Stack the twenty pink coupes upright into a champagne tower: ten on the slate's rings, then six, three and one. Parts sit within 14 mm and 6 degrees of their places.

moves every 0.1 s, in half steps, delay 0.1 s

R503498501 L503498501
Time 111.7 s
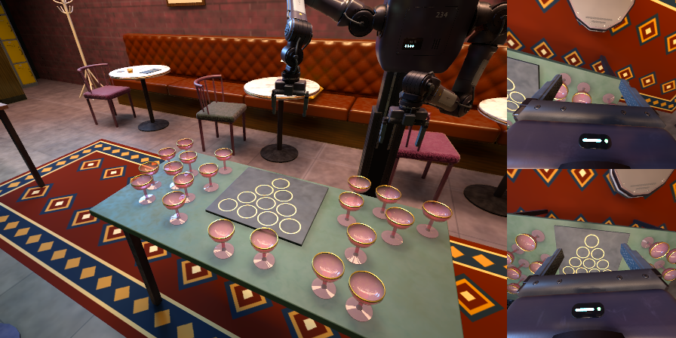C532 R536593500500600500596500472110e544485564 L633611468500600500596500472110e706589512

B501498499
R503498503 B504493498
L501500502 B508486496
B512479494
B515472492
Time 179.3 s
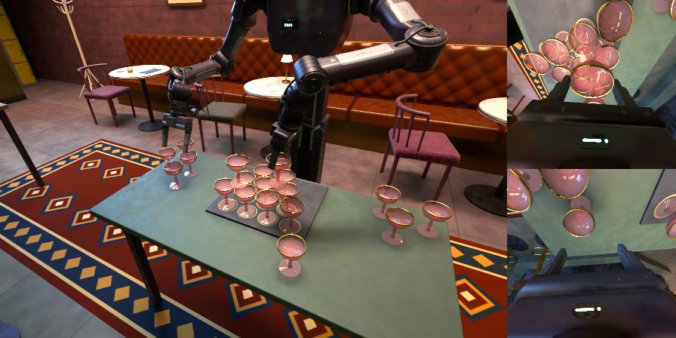C532 R420620480481591464589500454097e465556576 L517607434477597512453500412078e605525430

R489556511 L456506509
R499532503 L478506504
R504514500 L492504501
hold
hold
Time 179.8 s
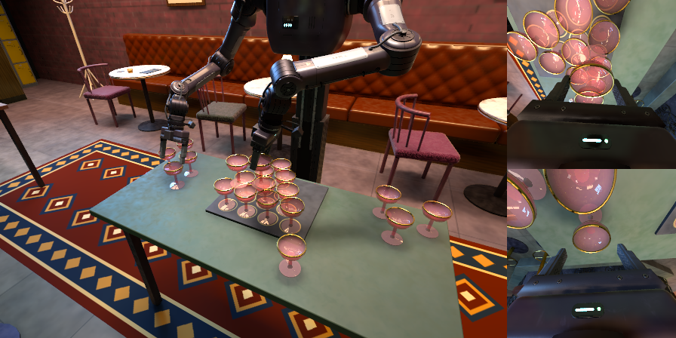C532 R415634483481591464589500454097e465556576 L505609436477597512453500412078e593527431

hold
hold
hold
L504496500
L506496500
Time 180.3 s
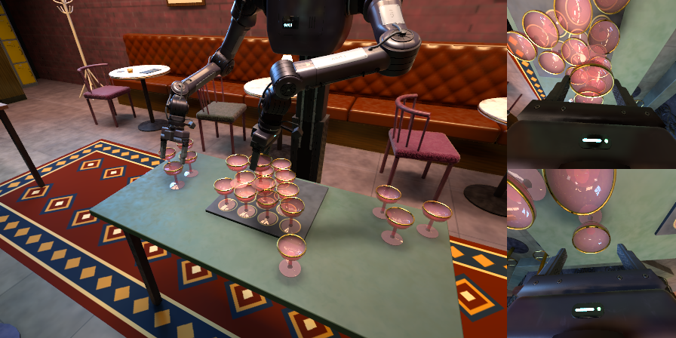C532 R415634483481591464589500454097e465556576 L505609436477597512453500412078e593527431

hold
hold
hold
R501514497 L500510504
R500528494 L496520506
R500534494 L495524504
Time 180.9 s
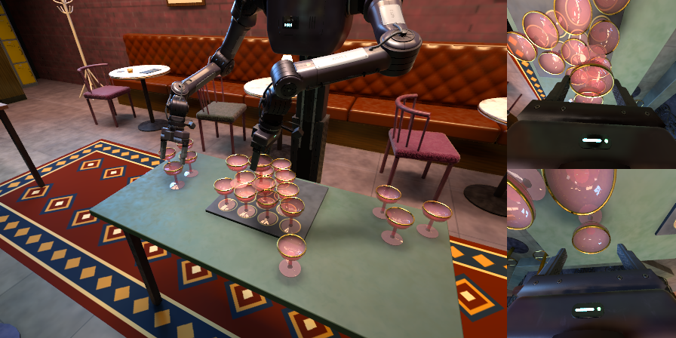C532 R415635483481591464589500454097e465556575 L505610436477597512453500412078e593527431

R500532496500500500475 L499520503
R502522499 L503512503
R502508499 L504504500498498501510
R503502501 L504500500
L503498503500500500500
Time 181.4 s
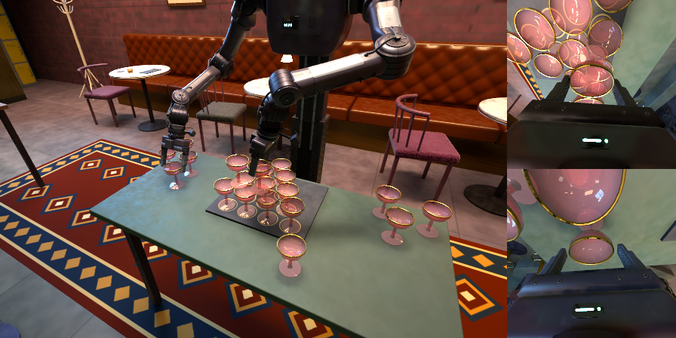C532 R415643481481591464589500454097e465558572 L504615436477597512454500411078e592529432

hold
hold
hold
R503496501500500500493 L503496501
R503486501500500500504 L503486501
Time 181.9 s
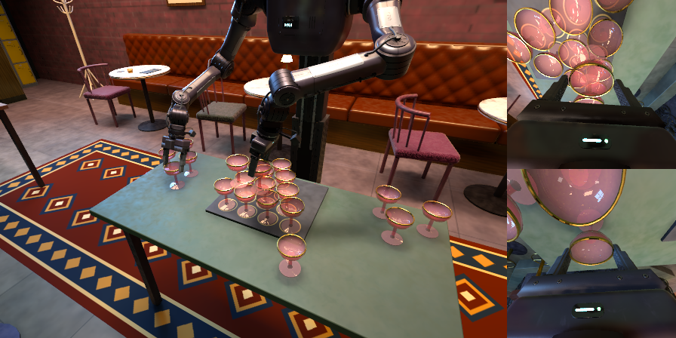C532 R415643481481591464589500454077e465558572 L504615436477597512454500411088e591529432

R503472501 L506474500
R503452503 L524462495500498500500
R508432503 L543456489500496500508
R519414503500498500500 L570460481500496500500
R529406503500496500500 L593472474500494500500e585476492
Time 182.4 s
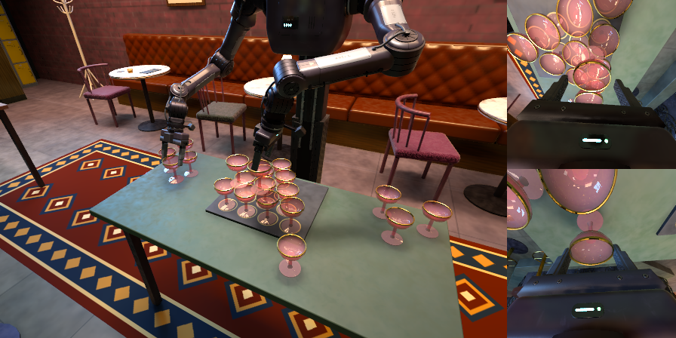C532 R415633482481591464589500454077e465556575 L508608435477597511455500411088e597526431

R543408506500496500500 L607482470500494500500
R557416507500496500500 L608488470500494500500
R572430508 L608492470502494499500
R583444508500496500500 L608496470502494499500
R592460504 L606500469500494500500
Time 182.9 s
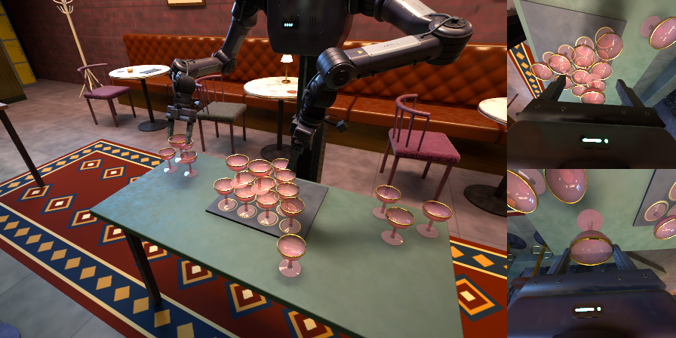C532 R428610483482591464590500457077e468556580 L535603427476597510460500408096e623520432

R599474499500496500500 L606502469500494500500
R602486492 L608504470500494500500
R603494487499496498500 L608506468500494500500
R601498483 L606510469500494500500
R597500479500496500500 L604512469500492500500
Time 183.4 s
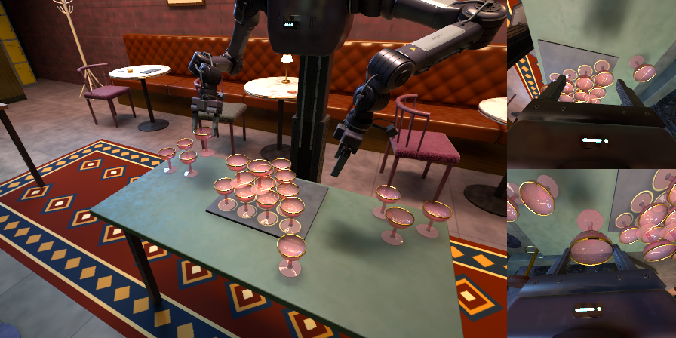C532 R455604482483591463591500460077e476558583 L565604418476597509466500406096e645513441

R597500472498496501500 L605518471500492500500
R594500467497496499500 L603524472500494500500
R591502464499496498500 L600532471500494500500
R589504458 L597540472500494500500
R587506453500496500500 L587554476500494500500
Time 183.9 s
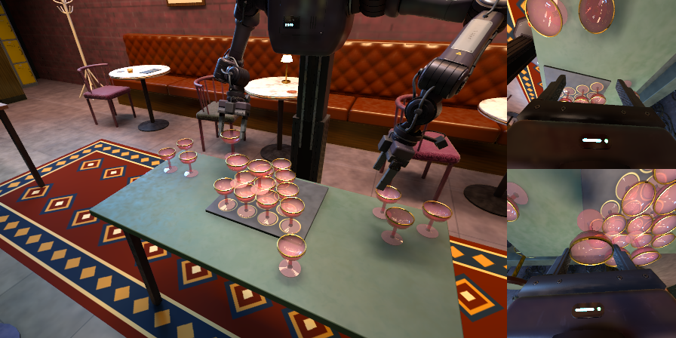C532 R481605473485591462593500462077e476560578 L594610409475596508472500404096e657507450

R582506452 L577566478497494499500
R574508453499496498500 L556576484497494499500e484522487
R561512458 L538576491500494500500
R541514473 L517556495
R523512487497498499500 L506536504499498498500
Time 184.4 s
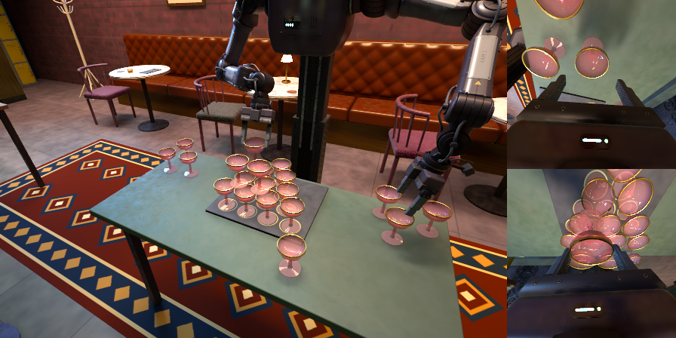C532 R502607460486591462594500465077e471563559 L612629403474596506477500403096e655511449

R509506496 L499516503
hold
hold
hold
hold
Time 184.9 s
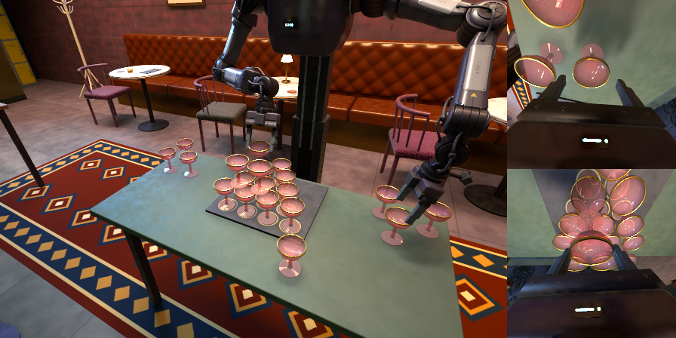C532 R505609458486591461594499466077e469562556 L613634403475597506478500402096e653514448

R499498503501500502500 L499498503
L497496503
L495496504
hold
hold
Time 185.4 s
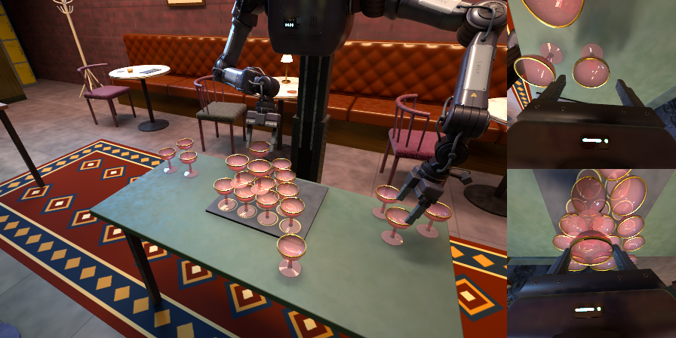C532 R505609457486591462594500466077e469562555 L613634403475597506478500402096e653514448

hold
R494510496 L493514505
R490522491 L490530506
R490524491 L489536504
R491520495499500498500 L493532503500500500475
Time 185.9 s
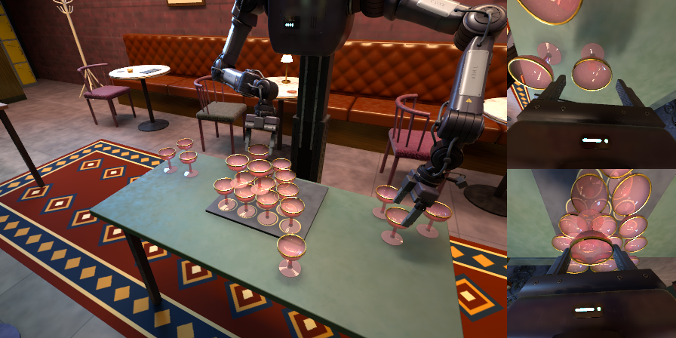C532 R504612456485591462594501465077e467562554 L612638403475597506478500402096e651516447

R496512500 L497522503
R500504504500500500511 L500510504
hold
hold
hold
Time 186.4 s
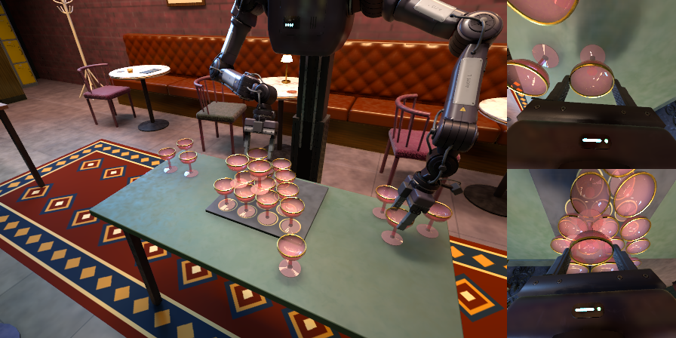C532 R504615455486591462594500466077e466561553 L611643403475597506478500402077e648520447

hold
R499500503 L498498501498500501493
R499498503 L499496503498500501504
R499486503 L499486503
R499472503498502501500 L499472503
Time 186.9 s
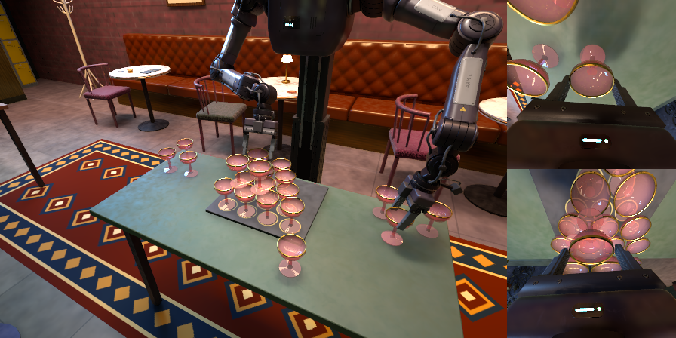C532 R503615455486591462594500466088e466561553 L611643404474597506478500402077e649520447

R494448507496508501500 L495450504500498500500
R486432512496514501509 L488428509
R468436523494520502500 L471416518500498500500
R449450535494524502500 L453416527500496500500
R428472546493524505500 L434426535500496500500
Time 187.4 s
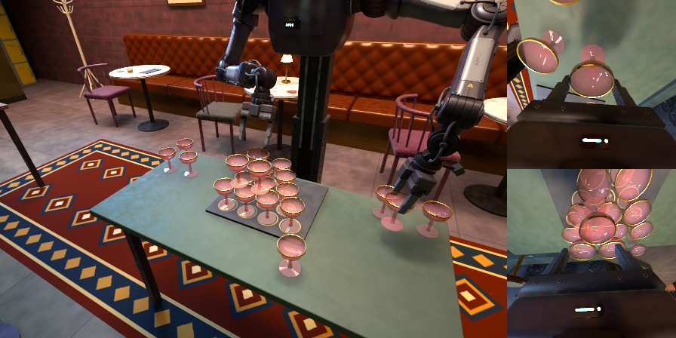C532 R499600458480590461589500454092e471563558 L606626406475597505480500402077e655511450

R415492556493524505500 L423440539
R405500559493524505500 L416452544500498500500
R404504562493524505500 L415462547500496500500
R407506563493526505500 L412470548501496502500
R409510562495526504500e451434550 L411474546501496502500e473516474
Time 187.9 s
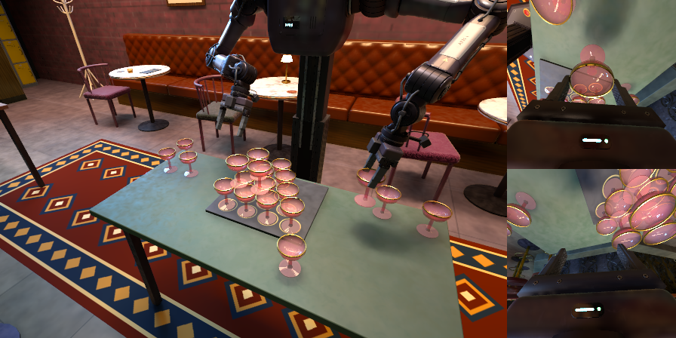C532 R474599474467586461576500435097e459552576 L585612417475597504483500401077e657508451

R406514561496524506500e448424542 L409478547
R406520561496524506500e447414534 L408484550500498500500
R409526562496524506500 L407488552500496500500
R410532562496524506500 L408488550500496500500
R413540558496524506500 L410492549
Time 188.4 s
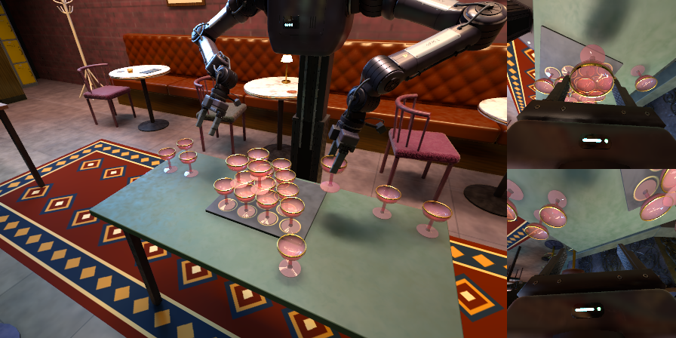C532 R449604490455583467559500419097e445529587 L559608430474597503487500401077e647514443

R419548556497524508500 L410494549501496502500
R428562550497524508500 L410496549
R437574542497524508500 L412498548500496500500e413534472
R457582532497522508500 L418500543
R474580521498520505500 L429502537500498500500
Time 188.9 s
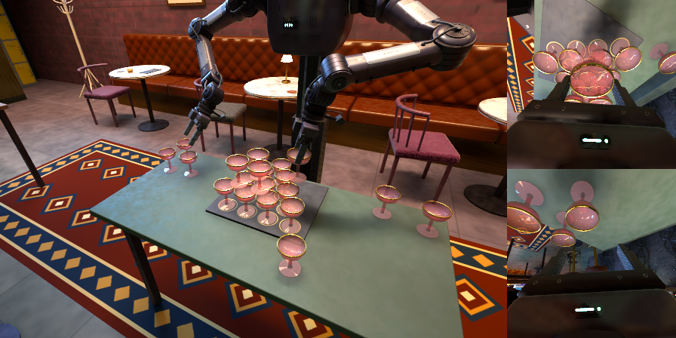C532 R428621503443578476538500408097e442524588 L534608443474597503490500400077e627525435

R489560511499514503500 L451506528
R500536504499508503500 L474508517
R504514500 L492504507
hold
R503498501
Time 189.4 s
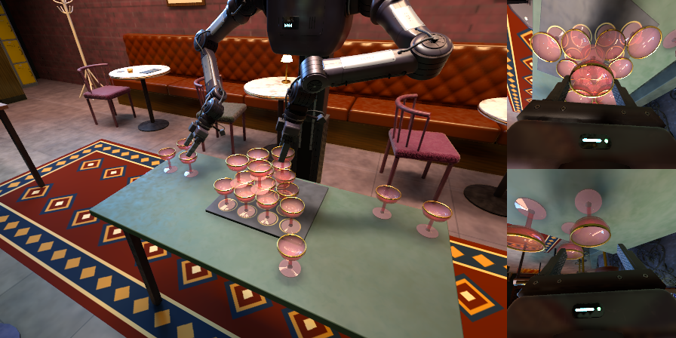C532 R425633505439577481530500405097e447535585 L524609448474597503491500400077e614530434

hold
hold
hold
L504498500
L506500500
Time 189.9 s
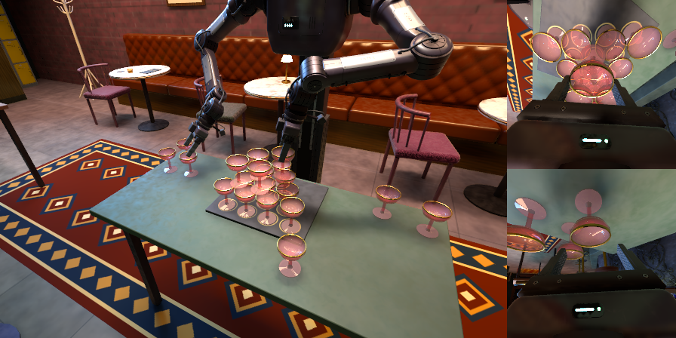C532 R425633505439577481530500405097e447535585 L524609448474597503491500400077e614530434

L506500500
L504498500
hold
hold
R500514500 L493510499
R497530499 L486520497
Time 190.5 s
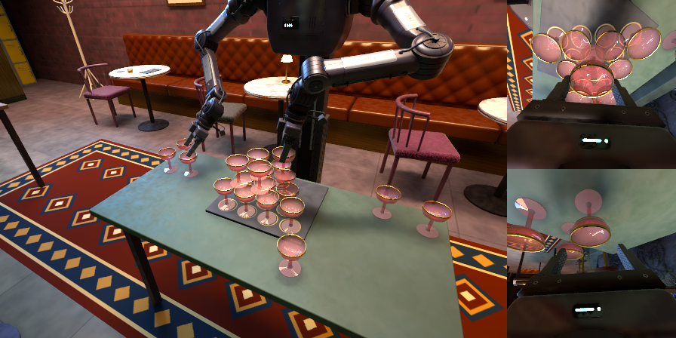C532 R425633505439577481530500405097e447535585 L524609448474597503491500400077e615530434

R497536499 L487522499
R498534501500500500474e509520484 L494518500498498501500
R500522500 L500512500
R503508501 L501506502500500500511
R505502502
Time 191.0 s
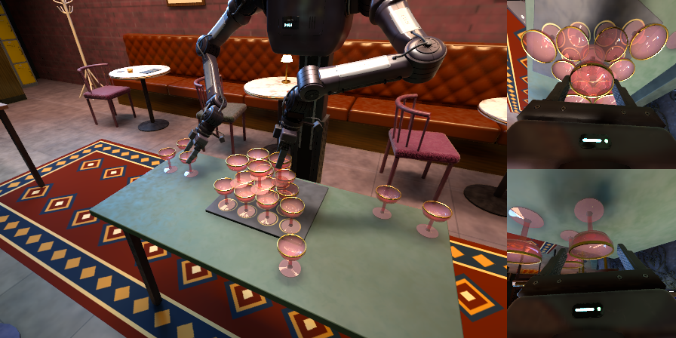C532 R424642505439577481530500405097e449540582 L521615447474597502492500400077e612532435

R503500501
hold
hold
hold
R503498501 L502496499
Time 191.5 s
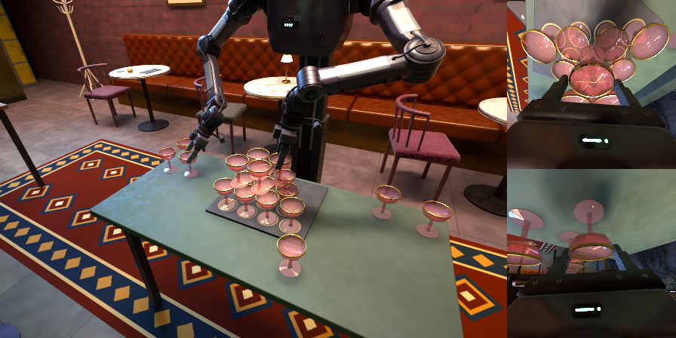C532 R424642505439577481530500405080e450541582 L521615447474597502491500400088e612533435

R503486501 L503486501
R503470501500498500500 L507474501
R509444501501492502500 L519462499500504500500
R522424502499486503500 L537456496499508498509
R546416501498480501500 L565460491499508496500
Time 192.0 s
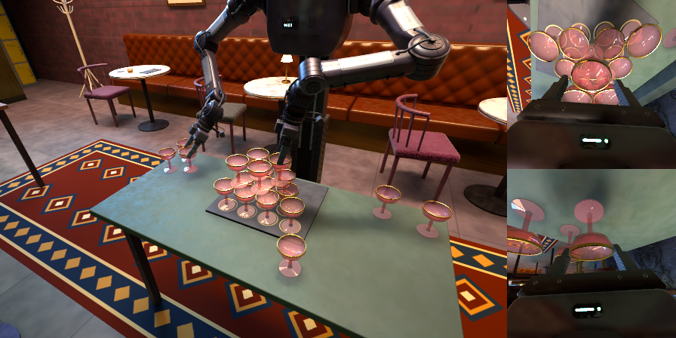C532 R426634505440577478534500406080e447536584 L524609447475597503489500401088e613531434

R568418499500476500500 L592470487499510496500
R587430496500476500500 L604482486500510496500
R597442494499476503500 L608490485500510496500
R601456490499476503500 L610494484500510496500e591452528
R604464486500476500500 L608498485500510496500
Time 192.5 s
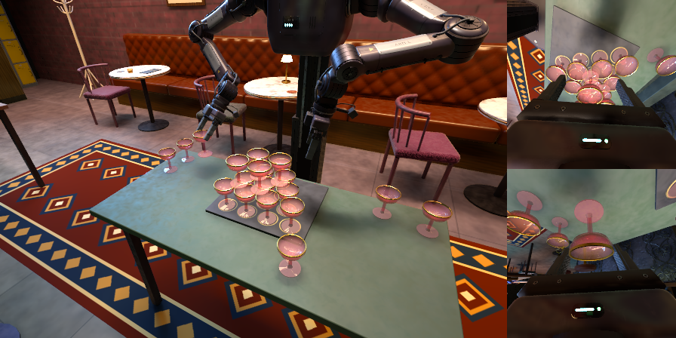C532 R447615504446577465554500416080e442525587 L549603443479598504480500402097e634521437

R607472481500476500500e535570480 L608502485499510496500
R607478477501476502500e549582478 L608504485499512496500
R607480470499476503500e574588492 L608508485499512496500
R607484466500476500500e596582509 L606512486499510496500
R603488461500476500500e609572515 L606518486499510496500
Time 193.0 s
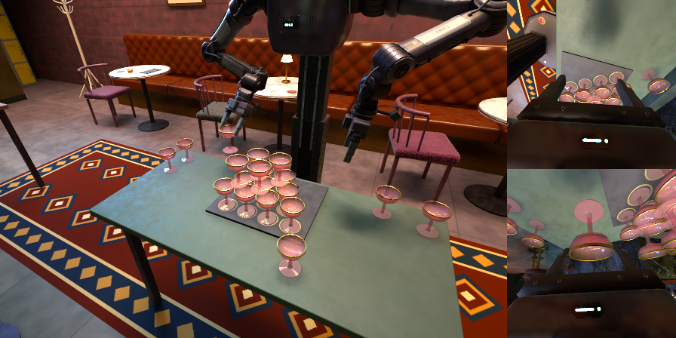C532 R476609497456577454572500431080e455544584 L579604438483598505470500405097e655507449

R601490457498476501500e615560512 L604524484499510496500
R597494453498476501500e617548507 L600534486499510496500
R595494447500474500500e617536501 L595544486498510494500
R593496441500474500500e613528492 L586558489498510494500
R588498439500476500500e588524473 L572570491499510496500
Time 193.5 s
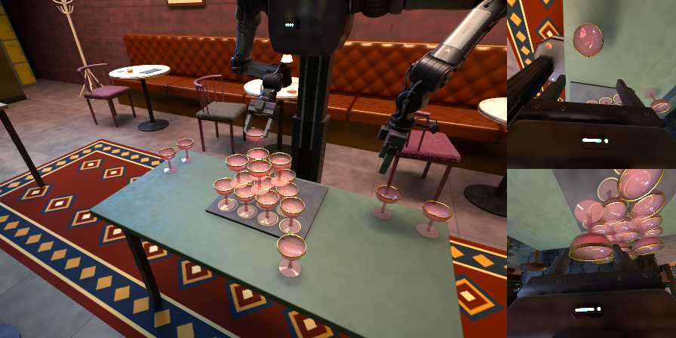C532 R504607483467577445586500449080e486560586 L607614434487599505461500408097e665498460

R580500440500478500500e556524456 L551578493499510496500
R571504446499480498500 L531576496499508496500
R549508461499486498500 L513558501499506496500
R526506479498492501500 L503534503
R510504494 L500514504
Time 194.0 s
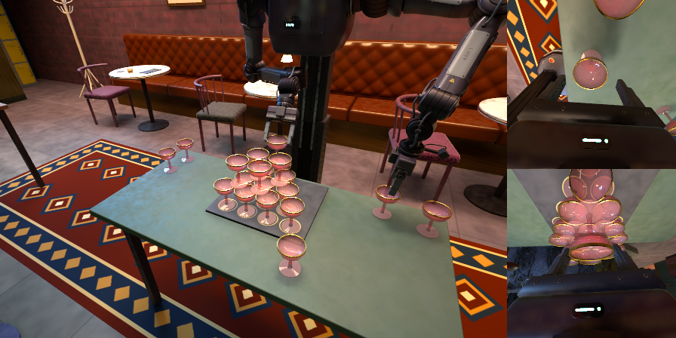C532 R522608469477577440593500464080e502566577 L617633432490599506454501411097e662504457

R503500503499498498500
hold
R499498503500500500500
hold
hold
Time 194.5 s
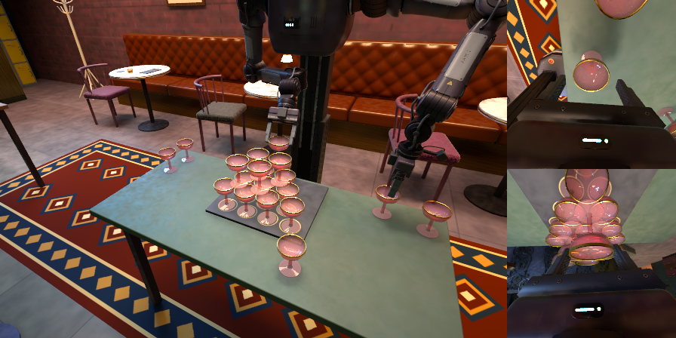C532 R523609468478577440594500465080e503566576 L618634432491599505454500411097e661506456

hold
R497498503 L497498503
hold
R497498503 L497498503
hold
hold
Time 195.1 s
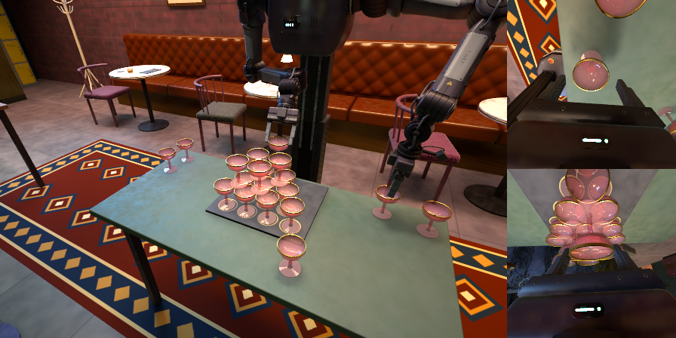C532 R523609468478577440594500465080e502566576 L617634432491599505454500411097e661506456

hold
R496510500 L496514506
R492522497 L491528510
R490524497 L492534507
R494520500 L495534504498500501474
R499510503 L498524505
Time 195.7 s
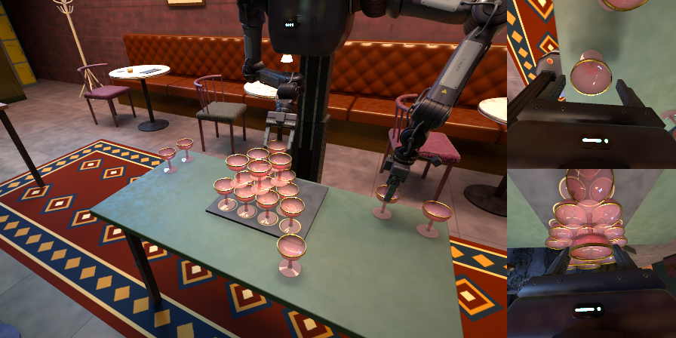C532 R521613467478577440594500465080e501566576 L616641433491599505454500411097e659510454

R501504502500500500510 L500510504
R501500502500500500508
R499498503
hold
hold
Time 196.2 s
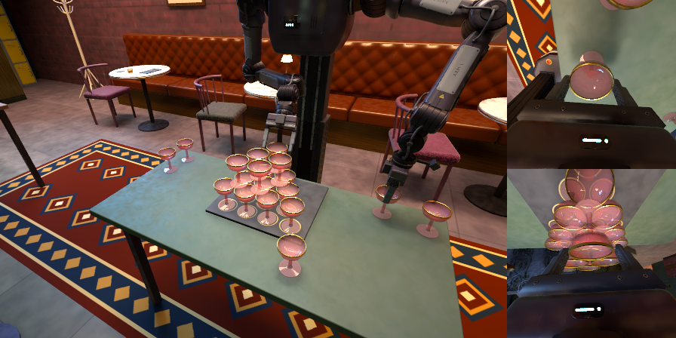C532 R522614467478577440594500465088e501566576 L616643433490599505454500411079e658512454

R499488503 L498492501
R497472503500498500500 L499482503
R490454506500494500500 L499468503
R474442510500490500509 L496456501500502500500
R447444519502484499500 L487442501
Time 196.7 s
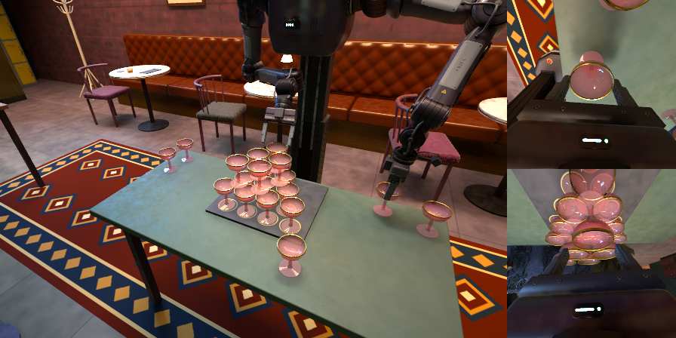C532 R520607467480577439595500468088e500566576 L616639433490599505454500411079e659509454

R423456524502480499500 L480434499500502500500
R423470524502480499500e395456550 L474442500
R434484524502484499500e403446549 L470454499499502498500
R442490521500486500500e429442554 L470462499500502500500
R444492522500484500500e458442558 L469466497500502500500
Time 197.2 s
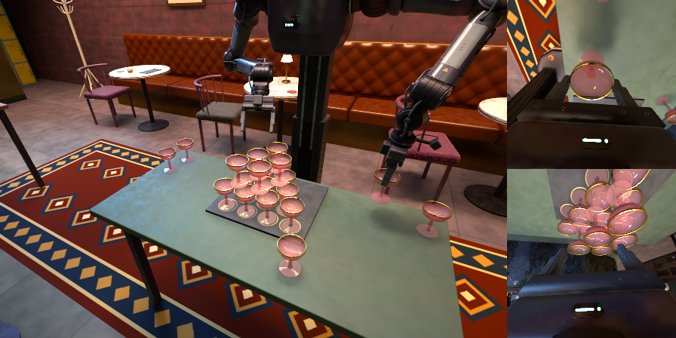C532 R501598473490578438599500484097e478556588 L609624433491599505452500412079e662503457

R446496526502484499500e471448552 L465470499500502500500
R444500531502484499500 L461472498
R434502535502482499500 L454472499500502500500
R418504543504478499500 L438468497
R407504552504476499500 L427470495500502500500
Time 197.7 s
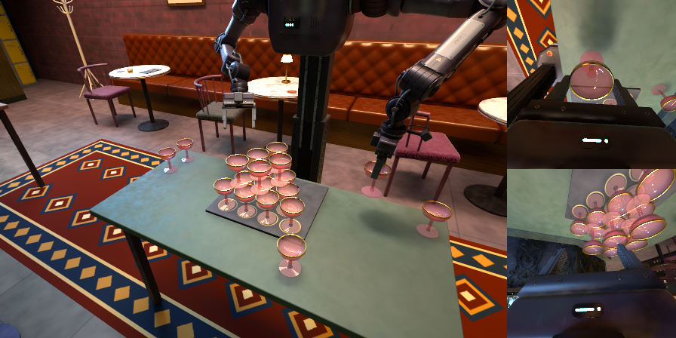C532 R485597480500579438600500500097e467541600 L598616432491599505451500413079e661504455

R404504556504476500500 L422474494500504500500
R408504556503476501500 L423478496500504500500
R411506557503474501500e505468524 L424480494e451526459
R412508561503474501500e532510522 L425482495500502500500e446524457
R414510565503476501500e535528512 L423486496500504500500
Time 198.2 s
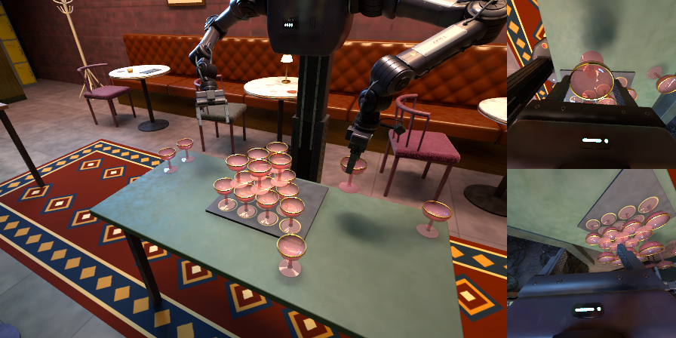C532 R459599496515581443597500525097e457522606 L577610429491599505448500414079e650512445

R415514568503476501500e517522500 L422490494
R418520569503476501500 L420490493498502501500
R422524570503476501500 L420492493498504501500
R425528571503474503500 L422494493
R428532574501474504500e463486478 L422496494501502502500e426512471
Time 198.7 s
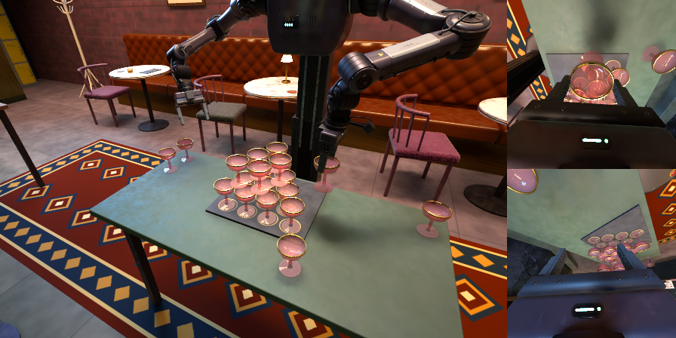C532 R436605515527582450589499546097e459523607 L555608427491599505445500416079e633519435

R435540573503476503500e463492472 L422496494501502502500e422498471
R441548569503476503500 L427496495500502500500e422498477
R450556563503478503500 L431498495498504501500e426496482
R459562555501480502500 L438500495e431490484
R472564543501482502500 L450502494e440492490
